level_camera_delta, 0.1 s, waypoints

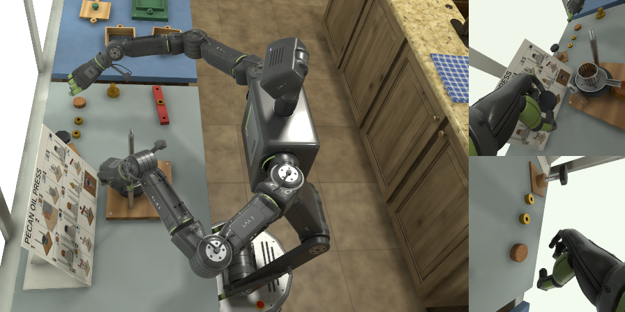R -403 1363 1389, -58 78 25, -40 0 -92, 33, tips 15 14 109, 15 80 110, 6 44 74, -10 41 66, -21 39 59. L -166 1217 860, 1 100 0, 84 0 -55, 28, tips 16 -18 107, 17 -77 108, 6 -45 62, -10 -43 56, -22 -42 51. Base. Camera 1447, 11 77 63, 99 -15 0

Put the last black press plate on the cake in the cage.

R500500500500500500499t500501501i500500500m500500499r500500500l499500500 L506478565500500500485t501489498i501510498m500501501r500500500l500500500 B499500500
